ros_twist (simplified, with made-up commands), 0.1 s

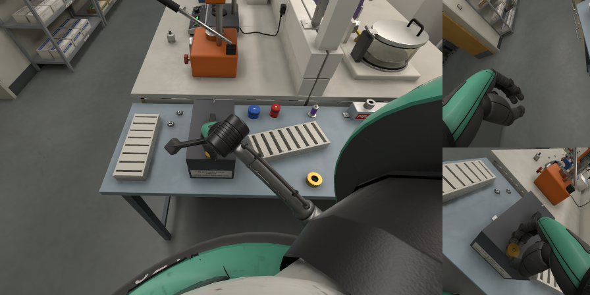R 371 -169 136, -1 1 -100, 96 -26 -1, 18, tips 12 30 123, 26 64 125, 6 63 125, -10 43 56, -22 42 51. L 363 430 277, 1 1 -100, -100 0 -1, 9, tips 14 -35 124, 23 -59 126, 6 -59 125, -10 -41 66, -21 -40 59. Base. Head -29 54. Camera 65 -34 629, 51 -28 -81, -48 -88 0

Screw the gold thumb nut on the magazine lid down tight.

right_twist: {linear: {x: 0.000, y: 0.000, z: 0.000}, angular: {x: -0.01, y: -0.01, z: -0.81}}
right_gripper: {position: 0.002}
right_thumb: {thumb_x: 0.000, thumb_y: 0.000, thumb_z: 0.000}
right_index: {index_x: 0.000, index_y: 0.000, index_z: 0.000}
right_middle: {middle_x: 0.000, middle_y: 0.000, middle_z: 0.000}
right_ring: {ring_x: 0.000, ring_y: 0.000, ring_z: 0.000}
right_little: {little_x: 0.000, little_y: 0.000, little_z: 0.000}
left_twist: {linear: {x: 0.000, y: 0.000, z: 0.000}, angular: {x: 0.00, y: 0.00, z: 0.00}}
left_gripper: {position: 0.008}
left_thumb: {thumb_x: 0.000, thumb_y: 0.000, thumb_z: 0.000}
left_index: {index_x: 0.000, index_y: 0.000, index_z: 0.000}
left_middle: {middle_x: 0.000, middle_y: 0.000, middle_z: 0.000}
left_ring: {ring_x: 0.000, ring_y: 0.000, ring_z: 0.000}
left_little: {little_x: 0.000, little_y: 0.000, little_z: 0.000}
cmd_vel: {linear: {x: 0.000, y: 0.000}, angular: {z: 0.00}}
head: {pan: 0.00, tilt: 0.00}
